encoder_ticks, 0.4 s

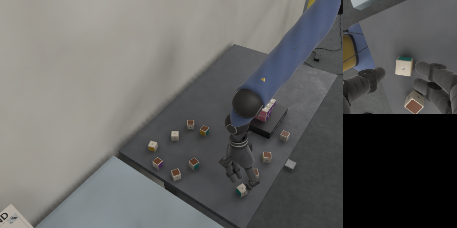R joints 119 16 -119 121 -54 26 -157, 541 36 74, -22 3 -98, 96 -16 -22, 45, tips 0 -34 177, 15 33 178, -15 33 178. Torso joints 574. Base. Camera 199 557 1013, 59 -41 -70, -64 -77 -8
3403,2228,693,3424,1434,2341,257,45,0,-34,177,15,33,178,-15,33,178,574,0,0,2048

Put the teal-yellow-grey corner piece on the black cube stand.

3382,2222,675,3422,1445,2313,253,44,0,-33,177,15,32,178,-15,31,178,574,0,0,2048
